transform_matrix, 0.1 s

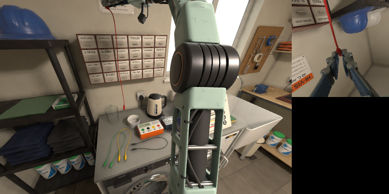R 613 59 1740, 67 74 -6, -74 68 0, 11. Base. Camera 5 104 1603, 82 -29 -50, -34 -94 0
matrix: -0.041 -0.738 0.674 0.613 -0.046 0.675 0.736 0.059 -0.998 -0.001 -0.061 1.740; gripper: 0.011
base: 0.000 0.000 0.000

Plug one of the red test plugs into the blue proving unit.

matrix: -0.095 -0.815 0.571 0.578 -0.136 0.579 0.804 0.062 -0.986 -0.002 -0.166 1.701; gripper: 0.000
